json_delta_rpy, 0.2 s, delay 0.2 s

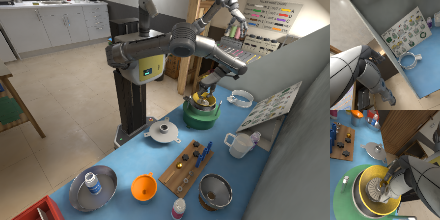R 512 57 947, 0 0 -100, -50 -87 -1, 9, tips 17 33 123, 19 69 124, 7 48 68, -12 47 60. L 386 555 1196, 0 0 -100, -100 0 0, 104, tips 9 10 133, 25 -112 135, 7 -113 135, -11 -113 131. Base. Camera 812 -668 1464, -48 59 -65, 74 67 7

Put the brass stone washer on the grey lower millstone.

{"right": {"position": {"x": 0.4, "y": 0.3, "z": -0.2}, "grip": 0.00}}
